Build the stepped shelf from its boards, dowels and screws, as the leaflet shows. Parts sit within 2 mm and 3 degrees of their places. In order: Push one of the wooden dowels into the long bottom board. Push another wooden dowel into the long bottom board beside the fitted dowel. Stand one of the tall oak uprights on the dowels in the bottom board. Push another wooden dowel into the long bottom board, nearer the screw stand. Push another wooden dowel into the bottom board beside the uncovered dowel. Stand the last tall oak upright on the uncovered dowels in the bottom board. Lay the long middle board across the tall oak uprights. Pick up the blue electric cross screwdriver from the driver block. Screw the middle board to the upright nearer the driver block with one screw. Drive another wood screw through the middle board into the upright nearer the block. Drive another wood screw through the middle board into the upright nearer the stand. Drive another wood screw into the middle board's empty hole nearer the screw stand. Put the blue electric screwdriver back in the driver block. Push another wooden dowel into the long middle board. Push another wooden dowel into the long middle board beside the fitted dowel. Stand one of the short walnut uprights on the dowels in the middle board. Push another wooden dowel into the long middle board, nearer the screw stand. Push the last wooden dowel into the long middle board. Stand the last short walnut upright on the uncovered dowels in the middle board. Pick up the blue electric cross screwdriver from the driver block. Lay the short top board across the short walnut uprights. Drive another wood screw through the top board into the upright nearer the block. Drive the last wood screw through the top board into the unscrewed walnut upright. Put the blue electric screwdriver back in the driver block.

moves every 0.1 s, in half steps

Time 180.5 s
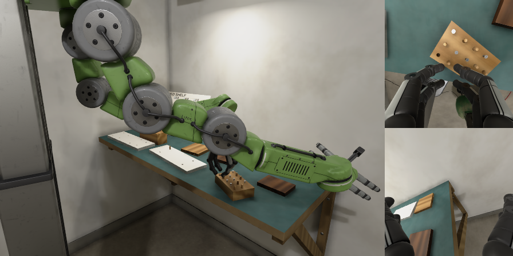C517 R626592436558532575560545434126t518399627i518602629m482602629r482398629e518542386 L530608467500600500581500441016t518516646i518484646m482484646r482516646e453553468

L498508502
L495514503
L496518501
L496520501
L498518502500500500500
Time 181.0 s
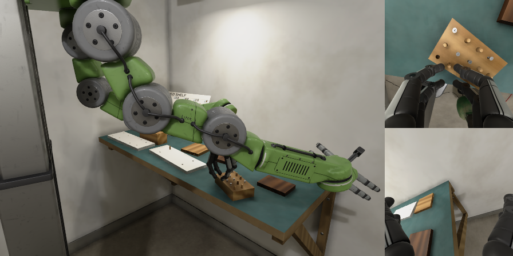C517 R626592436558532575560545434126t518399627i518602629m482602629r482398629e518542386 L530613467500600500580500441016t518516646i518484646m482484646r482516646e452554468

L498514502
L498508500
L498502500
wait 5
Lt500497500i500502500m500502500r500498500
Lt500495500i500504500m500505500r500495500
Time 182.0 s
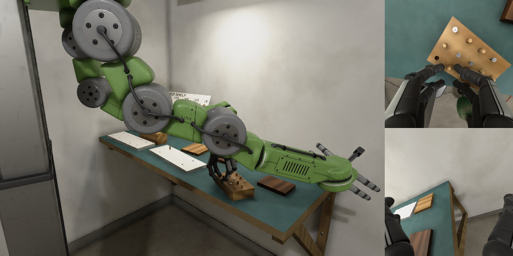C517 R626592436558532575560545434126t518399627i518602629m482602629r482398629e518542386 L530615467500600500580500441015t518516646i518484646m482484646r482516646e452554468

Li500504500
Lt500495500i500504500m500505500r500495500
Lt500495500i500504500m500505500r500495500
Lt500495500i500504500m500505500r500495500
Lt500501500i500499500m500505500r500495500
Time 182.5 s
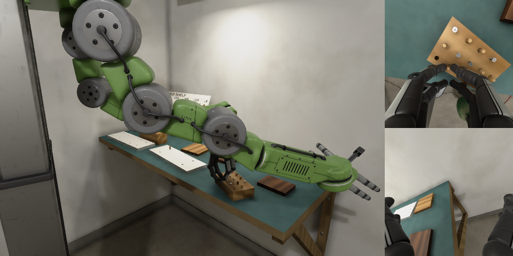C517 R626592436558532575560545434126t518399627i518602629m482602629r482398629e518542386 L530615467500600500580500441005t518509647i518488647m482492647r482509647e452554468

Lt500498500i500502500m500502500r500497500
Lt500495498i500507498m500505498r500496498
Lt500491496i500512495m500509495r500491495
hold
Lt500491496i500512495m500509496r500491496
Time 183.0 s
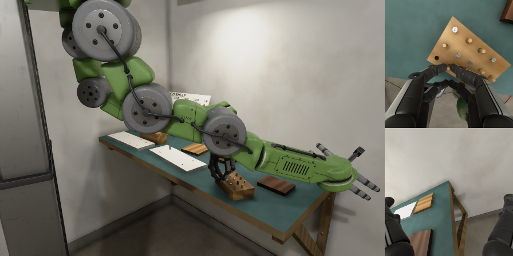C517 R626592436558532575560545434126t518399627i518602629m482602629r482398629e518542386 L530615467500600500580500441003t518508647i518489647m482494646r482506646e452554468

hold
L498496500
L498494500
L498492500
L496492501
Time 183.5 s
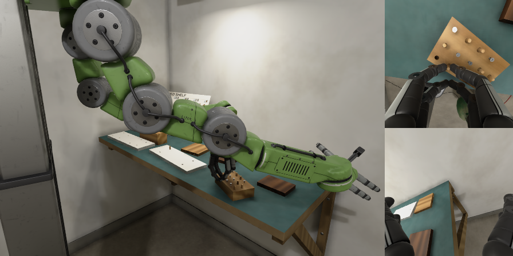C517 R626592436558532575560545434126t518399627i518602629m482602629r482398629e518542386 L530614467500600500580500441003t518508647i518489647m482494646r482506646e452554468

hold
hold
L498498500
hold
hold
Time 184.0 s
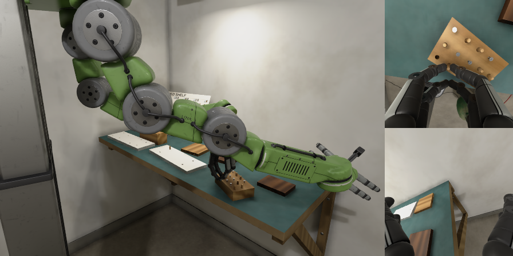C517 R626592436558532575560545434126t518399627i518602629m482602629r482398629e518542386 L530613467500600500580500441003t518508647i518489647m482494646r482506646e452554468

hold
hold
hold
hold
hold
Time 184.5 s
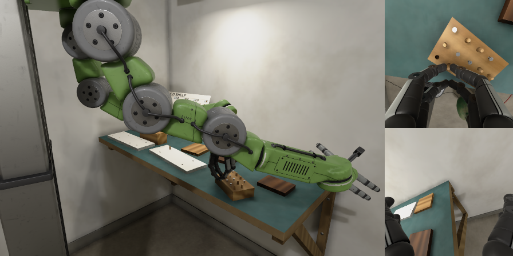C517 R626592436558532575560545434126t518399627i518602629m482602629r482398629e518542386 L530613467500600500580500441003t518508647i518489647m482494646r482506646e452554468

hold
L498494502
L498488502
L498480502
L496474501
